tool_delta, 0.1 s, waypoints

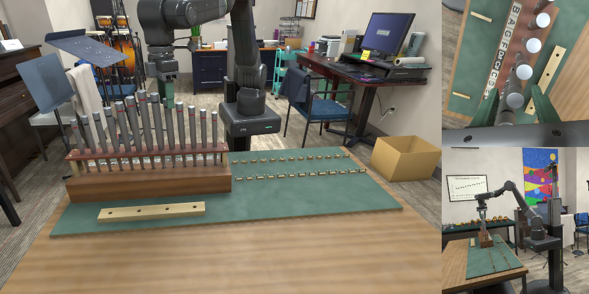R -156 234 696, 0 100 0, 52 0 -85, 45. Base. Camera 541, 0 48 88, 100 0 0

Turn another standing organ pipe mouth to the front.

R498499498500500509500 B500500500
